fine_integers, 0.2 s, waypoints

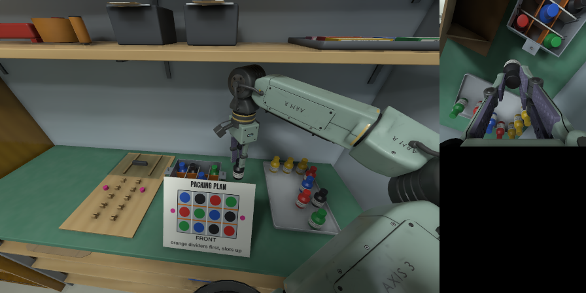R 630 -15 187, -1 0 -100, 88 47 -1, 22. Base. Camera 243 9 526, 80 9 -60, 11 -99 0
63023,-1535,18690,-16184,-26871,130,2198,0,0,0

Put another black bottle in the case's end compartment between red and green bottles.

64167,3718,18690,-17377,-26194,44,1642,2,23,2
